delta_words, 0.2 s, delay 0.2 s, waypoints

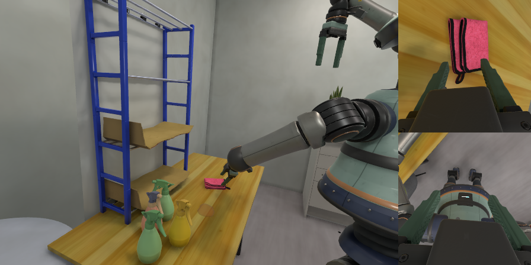R 481 -113 812, 0 100 0, 94 0 33, 80. L 164 496 1045, -28 78 56, -3 -60 80, 52. Camera 1313, 1 22 97, 100 -6 0

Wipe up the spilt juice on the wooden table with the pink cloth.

L left 32 down 31 away 24 tipaway 2 cw 1 tipright 1 close 12
